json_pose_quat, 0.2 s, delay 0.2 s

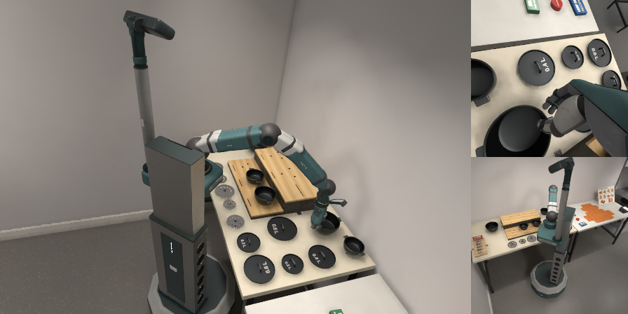R 268 -590 108, 58 -15 -80, -77 22 -60, 22, tips 16 29 124, 24 65 126, 6 66 125. Base. Camera -831 -661 1151, 73 38 -57, 50 -86 7
{"arm": {"position": [0.268, -0.590, 0.108], "rotation": [0.195, -0.575, 0.756, -0.247], "gripper": 0.022, "thumb": [0.016, 0.029, 0.124], "index": [0.024, 0.065, 0.126], "middle": [0.006, 0.066, 0.125]}, "base": [0.000, 0.000, 0.000]}

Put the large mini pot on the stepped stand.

{"arm": {"position": [0.270, -0.591, 0.069], "rotation": [0.195, -0.574, 0.757, -0.243], "thumb": [0.015, 0.028, 0.124], "index": [0.024, 0.066, 0.126]}}
